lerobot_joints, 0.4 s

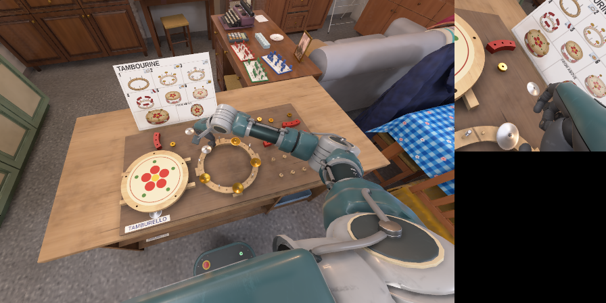R joints 46 37 -62 102 40 -61 29, 553 -43 101, 0 0 -100, 87 50 0, 30, tips 16 16 107, 16 78 108, 6 43 74, -10 41 64, -21 39 59. Torso joints 773. Base. Camera 121 -22 681, 52 -14 -84, -27 -96 0
{"j1.pos": 46.1, "j2.pos": 37.3, "j3.pos": -62.4, "j4.pos": 101.7, "j5.pos": 39.8, "j6.pos": -60.9, "j7.pos": 28.5, "grip.pos": 31, "thumb_x.pos": 15.9, "thumb_y.pos": 15.7, "thumb_z.pos": 107.0, "index_x.pos": 15.8, "index_y.pos": 78.0, "index_z.pos": 107.8, "middle_x.pos": 5.9, "middle_y.pos": 43.4, "middle_z.pos": 73.6, "ring_x.pos": -9.8, "ring_y.pos": 40.7, "ring_z.pos": 64.0, "little_x.pos": -21.5, "little_y.pos": 39.0, "little_z.pos": 59.2, "t1.pos": 773.1, "forward.pos": 0.0, "left.pos": 0.0, "turn_left.pos": 0.0}

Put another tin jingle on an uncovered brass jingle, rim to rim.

{"j1.pos": 46.5, "j2.pos": 37.2, "j3.pos": -62.4, "j4.pos": 101.7, "j5.pos": 40.3, "j6.pos": -61.4, "j7.pos": 28.1, "grip.pos": 31, "thumb_x.pos": 15.9, "thumb_y.pos": 16.2, "thumb_z.pos": 106.9, "index_x.pos": 15.5, "index_y.pos": 78.1, "index_z.pos": 107.8, "middle_x.pos": 5.7, "middle_y.pos": 43.3, "middle_z.pos": 73.7, "ring_x.pos": -9.8, "ring_y.pos": 40.7, "ring_z.pos": 66.1, "little_x.pos": -20.6, "little_y.pos": 38.8, "little_z.pos": 59.3, "t1.pos": 773.1, "forward.pos": -0.1, "left.pos": 0.1, "turn_left.pos": 0.0}
